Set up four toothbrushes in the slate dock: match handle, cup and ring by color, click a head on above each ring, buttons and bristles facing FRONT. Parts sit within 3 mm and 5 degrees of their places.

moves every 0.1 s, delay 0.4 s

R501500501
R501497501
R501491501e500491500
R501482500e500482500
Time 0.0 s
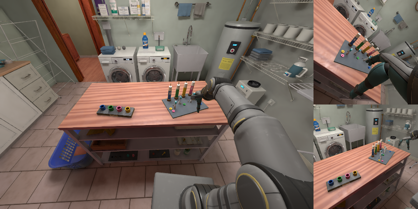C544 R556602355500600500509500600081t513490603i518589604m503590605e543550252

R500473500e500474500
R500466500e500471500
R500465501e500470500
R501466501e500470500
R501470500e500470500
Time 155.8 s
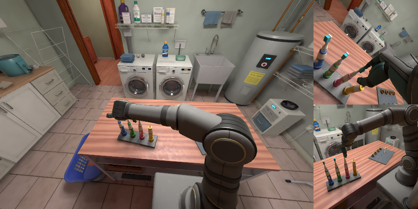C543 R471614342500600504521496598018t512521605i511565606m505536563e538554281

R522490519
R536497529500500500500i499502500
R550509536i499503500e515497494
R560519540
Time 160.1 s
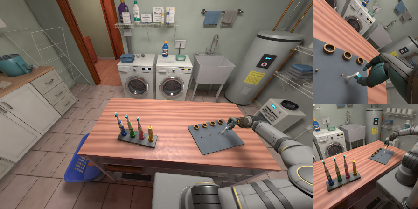C544 R624656355499600500527500596013t512521605i513558606m505536563e596583259

R500516501500501499500
R500517501t500503500i500496500
R500513501t500506500i500494500
R500509500500500500500i500494500
Rt500505500i500494500
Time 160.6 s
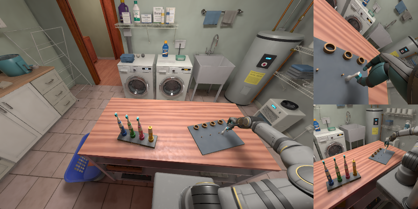C544 R624658355499600500527500596013t512521605i513558606m505536563e596583260

R500502500t500505500i501494500
Rt500505500i501494500
Rt500502500
Rt501504499i501494498m500500499
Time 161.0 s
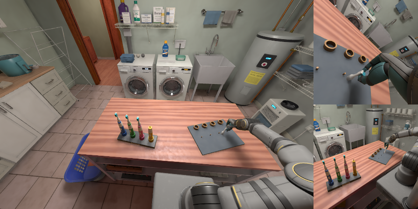C544 R624662355500600500528500596006t512526605i513552606m505536563e596584261

Rt501506498i501494497m500500497
Rt501509497i501492497
Rm500500497
Rt500507498i501492498m500500497
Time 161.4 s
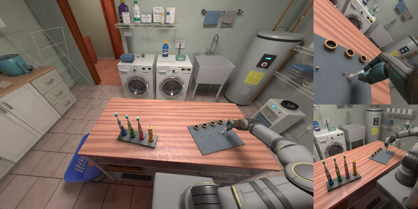C544 R624662355500600500528500596002t512528605i513548606m505536563e596584261

hold
hold
R500499500t501507498m500500498
R500498500
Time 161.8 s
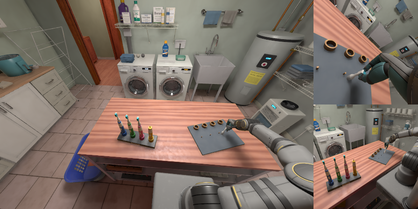C544 R624662355500600500528500596000t513529605i513548606m505536559e596584261

R500497500500504500500
R500498500500509500500
R499499500500515500500e485480512
R499500500500518500500
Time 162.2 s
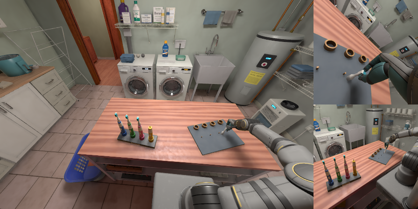C544 R624662355500600500528500596000t512529605i513547606m505537557e596584261

R499500500500518500500
R499499500500515500500
R500500500500510500500
R500501500
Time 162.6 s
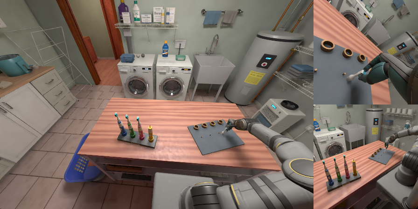C544 R624662355500600500537500593000t512529605i513547606m505537556e594581263

hold
hold
hold
hold
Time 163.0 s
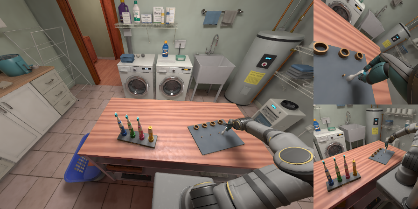C544 R624661355500600500550500586000t512529605i513547606m505537556e589575268

hold
Rt501504499i501496499
Rt500501500i500499500
Rt500499500i500501500
Rt500498500i500501500
Rt500498500i500502500
Rt500497500i499503500
Rt500494499i499508499m500500502
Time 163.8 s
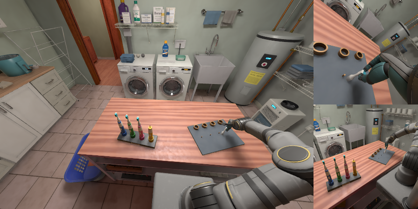C544 R624662355500600500551500586002t512528605i513548606m505537556e588575268

Rt500496500i499506499m500500504
Rt501498500m500500504
Ri500501500m500500504
R500495500500498500500t500499500i500502500m500500502
R500485500500495500500m500500502
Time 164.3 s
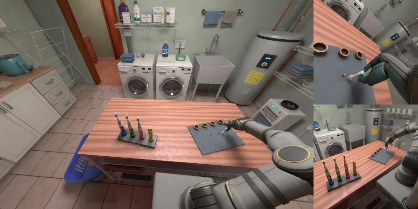C544 R624662355500600500551500586007t512525605i513552606m505536556e588575268

R500478501500488500500
R500475501500477500500
R501478501500467500500
R502483501500460500500
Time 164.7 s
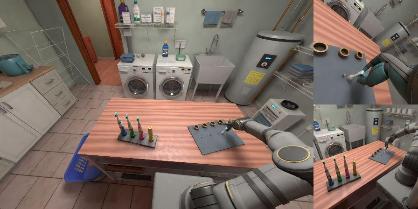C544 R624662355500600500551500586012t513522605i513556605m506536561e588575268

R502489500501456500500
R502494500501454500500
R501498500501453500500e519552506
R500499500501453500500
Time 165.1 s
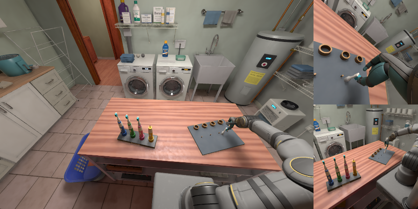C544 R623655355500600499534501594013t513522605i513557605m506536562e593579261

R499501500501453500500
R499501500501453500500
R498502500500454500500
R498503500500456500500
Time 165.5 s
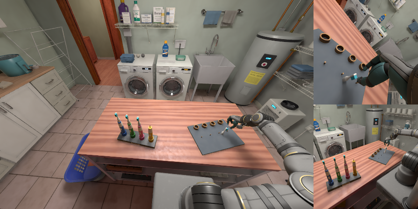C544 R624653355500600499488501599013t513521605i513557605m506536562e601595258

R498506500500461500500
R498509500500468500500
R498509500500478500500
hold
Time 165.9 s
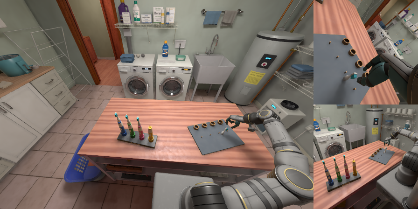C544 R624653355500600500443500582013t513521605i513557605m506536562e603606267

hold
hold
R500500500500499500500
hold
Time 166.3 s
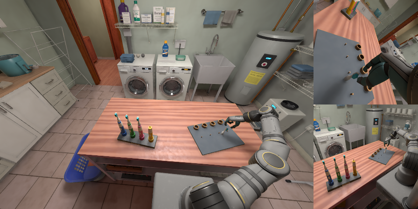C544 R623655355500600501417499556013t513521605i513557605m506536562e599610281

hold
hold
hold
R499505499499499500500
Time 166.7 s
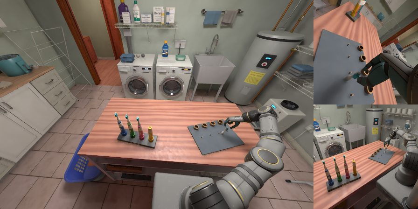C544 R623656355500600501414500552013t513521605i513557605m506536562e598611284

R498510498499498499500
R498515498
R499517499t500504500i500497500
R499514500500499500500t500506500i500495500
Ri500495500
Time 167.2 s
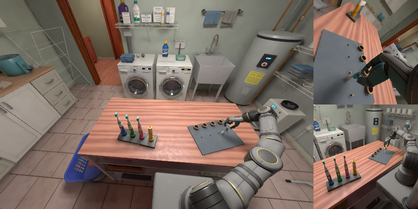C544 R623657355500600500414500551013t513521605i513557605m506536562e598611284

Rt500505500i501494500
R500502500t500505500i501494500
Rt500502499i500498499
Rt501506498i501495498m500500499
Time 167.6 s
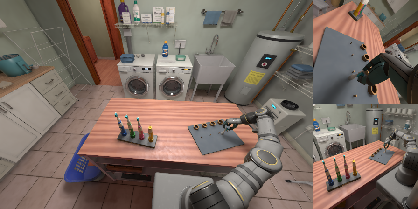C544 R623661355500600500413500550007t513525605i513554605m506536562e598613283

Rt501509497i501492497m500500497
hold
Rm500500497
Rm500500497
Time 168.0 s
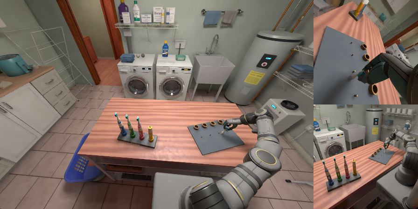C544 R623662355500600500413500549004t513527605i513551606m506536562e598613284

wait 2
R499488501m500500497
R496475501500501500500
R485461503500504500500e506483483
R471454505500507500500m500500498
R454453507500511500500
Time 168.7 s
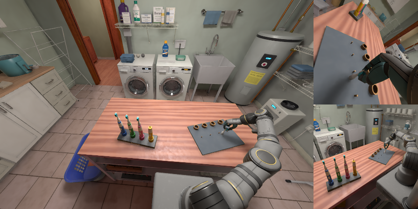C544 R623662355500600500413500549003t513528604i513551605m506537557e598613284

R441455509500514500500
R431460510500516500500m500501499
R425464510500517501500e499467471
R422468510500516501500e495468478
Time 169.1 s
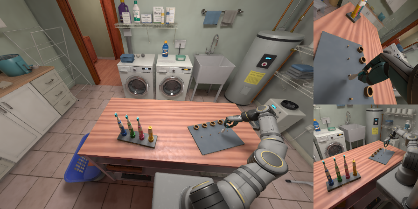C544 R619653355500600500415500552003t513528604i513551605m506537554e599609280

R420471510500516501500e491467485
R420473510500515501500
R419475510500515501500
R419476508500514501500
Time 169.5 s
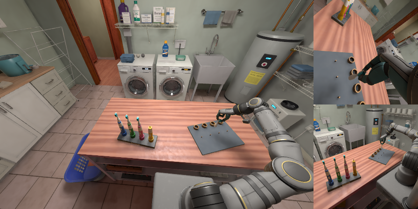C544 R601640359501600500424501565004t513528604i513551605m506537553e601599269

R419477507500514501500
R418478505501514501500e468458506
R418479503501515501500e462457506
R419480500501516501500e456456505
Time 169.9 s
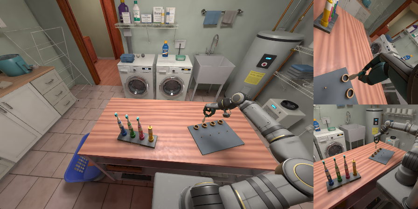C544 R577631362501600499435501576004t513528604i513551605m506538553e597588266

R419480497500517501500e448455503
R420481492500519501500e440456499
R420481488500521500500e433458494
R422481481500523500500
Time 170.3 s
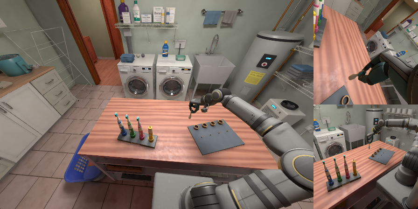C544 R552624364501600500448501585004t513528604i513551605m506538553e588574267

R424483475500525500500
R427485468500527501500
R431488463500528501500
R436492459500529501500
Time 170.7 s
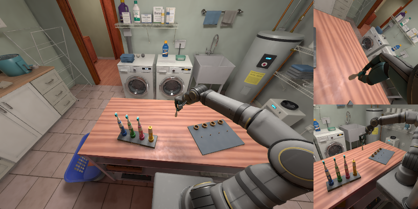C544 R527618362500600500465500594004t513528604i513551605m506538553e571560268

R443495459500528501500e469496497
R456500464500524500500e475498500
R469503472501519500500
R483504483
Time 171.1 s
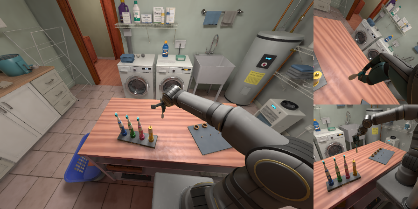C543 R508609356500600500492500600004t513528604i513551605m506538553e554549265

hold
hold
R500500499
hold
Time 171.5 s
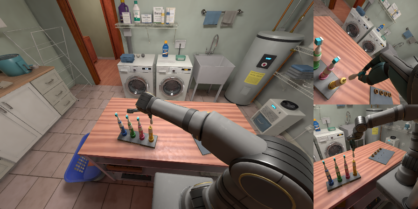C543 R492609344500600500518500598004t513528604i513551605m506538553e545548264

hold
R501501502499500500500
R502502503
R503504504
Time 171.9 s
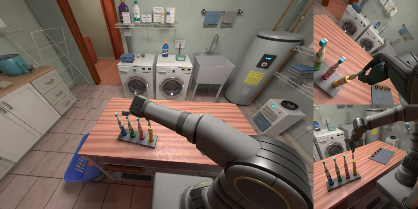C543 R490609342500600500523499597004t513528604i513551605m506538553e544548264

R503506503
R504508503
R503511503
R502512502
R501513501
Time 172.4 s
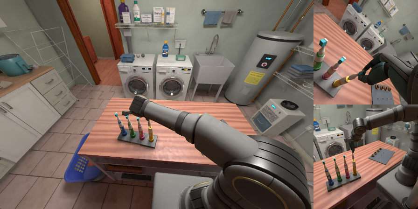C543 R490610343500600500523500597004t513528604i513551605m506538553e543548264

R501510500
hold
hold
hold
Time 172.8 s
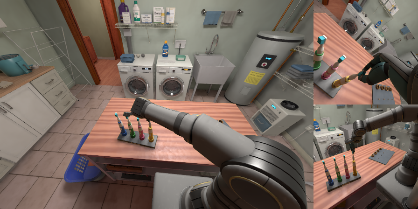C543 R491613343500600500523500597004t513528604i513551605m506538553e542548264

hold
R501500501
hold
hold
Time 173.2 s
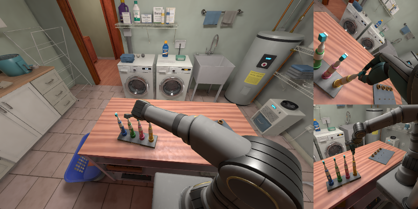C543 R491615343500600500523500597004t513528604i513551605m506538553e541548264

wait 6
Rt500504499i500496499
Rt500499500i500501500
hold
Rt500498500i500502500
Rt500498500i500502500
Rt500497500i500503500
Rt500496500i500504500m500500502
Rt500496500m500499506
Rm500499507
Rm499499506
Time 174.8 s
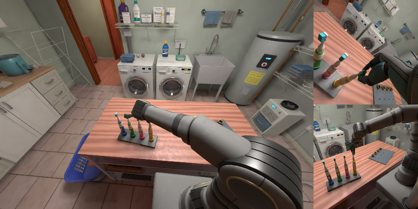C543 R491615343500600500523500597008t513525604i513554605m506538553e541548264

R501495500m499500504
R500490500
R500485500
R500483499
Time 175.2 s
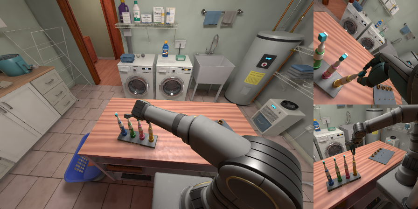C543 R491615343500600500523500597013t512521604i513557605m506536559e541548264

R500486496
R499490493
R498495491
R498498491
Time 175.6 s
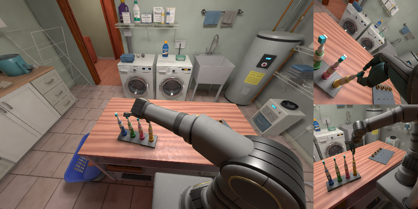C543 R490612343500600500523500597013t512521604i513558605m505536562e542548264

R499501494
R500504497
R501507499
R501510500
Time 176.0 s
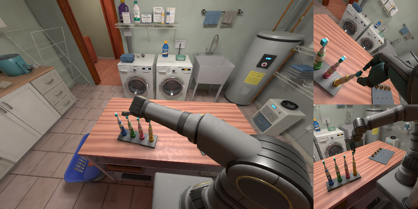C543 R490609341500600500523500597013t512521604i513558605m505536562e544548264

R501513500
R501515500
R502516500i499502501
Ri499505502
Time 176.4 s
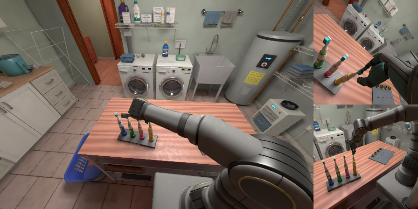C543 R489610340500600500523500597013t512521604i513557605m505536562e545548264

Ri498508503
Ri498512503
Ri497515504
Ri497517504
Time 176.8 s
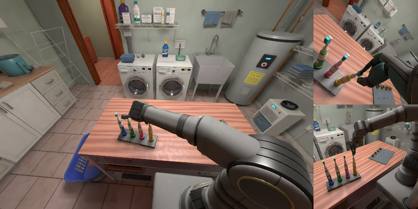C543 R487614339500600501521499598010t512521604i514550603m505536562e544550264

Ri497518504
Ri497519504
Ri498517503
Ri499513501
hold
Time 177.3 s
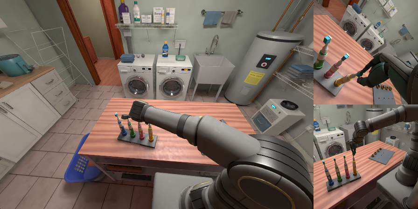C543 R487614339499600502521499598010t512521605i513550603m505537562e544550264

Ri501502500
R502511501i501498501
Ri501495501
Ri502493501
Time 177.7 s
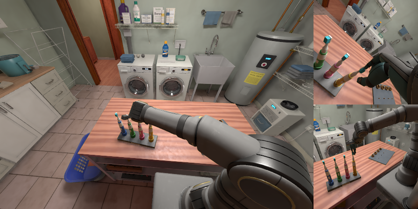C543 R487614339500600502521498598019t512521604i511568606m505537562e544550264

Ri502492500
R502511500i502491500
R504499499i502490499
R507484499498500501500i501492499
R519471500498500501500
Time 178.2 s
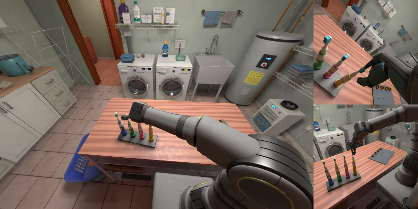C543 R487614339500600503521497598018t512521604i511566607m505536562e543550264

R533461500i500499500
R541464502i499502500
R542471505498500500500
R533484506
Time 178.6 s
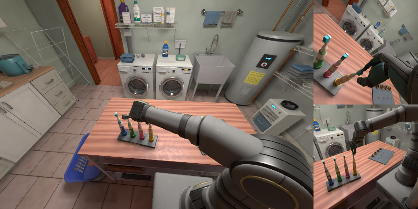C543 R490611340500600501523499597013t512521605i513556605m505536562e546548265

R522495505i500501500
R512502503
hold
hold
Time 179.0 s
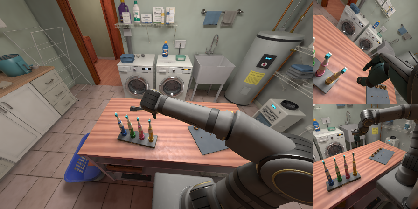C544 R498603338499600500523500597013t512521605i513557605m505537562e557554264

hold
hold
hold
hold
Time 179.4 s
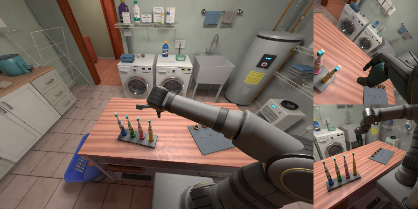C544 R502603339499600499523501597014t512521605i513557605m505537562e561555264

R502500501
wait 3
R501500500
hold
hold
R492504501500496500500
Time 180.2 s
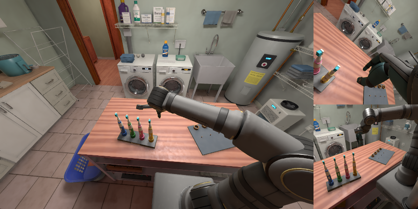C544 R502603339500600499523501597014t512521605i513557605m505537562e561555264

R482509502500491500500
R469517504500489499500
R461523506500490499500
R464526506
R473525505501496500500
R485517503
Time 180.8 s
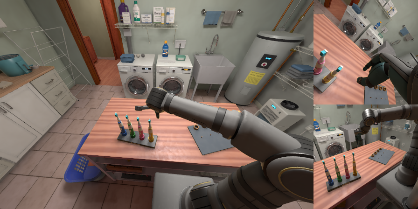C544 R499605339500600499518501598014t512521605i513557605m505537562e560555265

hold
R498504501
R500501501500500501500
hold
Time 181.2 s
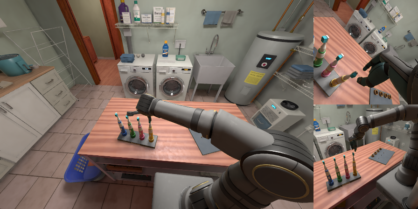C543 R492609343501600500511500599014t512521605i513557605m505537562e553549268

hold
R501505500
R501511500
R500515500
R500515500t500503500i500497500
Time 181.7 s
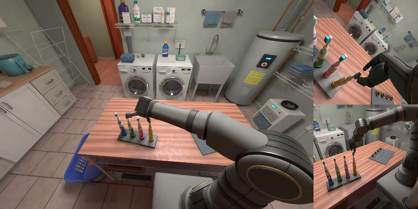C543 R491611343500600500510500599014t512521605i513557605m505537562e550549267

R500512500t500505500i500495500
R501508500t500505500i500495500
Rt500505500i500494500
Rt500504500i500494500
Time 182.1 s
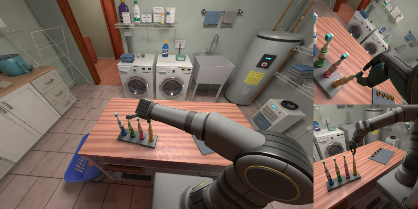C544 R488617341500600500510500599014t512521605i513557605m505537562e546552265

Rt500505500i500497500
Rt501503499i501496499
Rt501505498i501494498m500500498
Rm500500497
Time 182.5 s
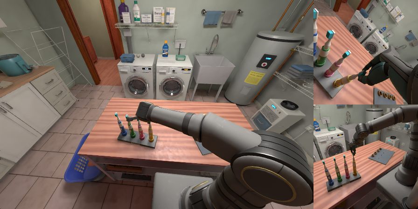C543 R491616343500600500510500599005t513526605i513552606m505537562e548549267

R501500501t500508498i501492498
Rm500500497
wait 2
R501499501m500500498
R501498501
R500498501499504501500
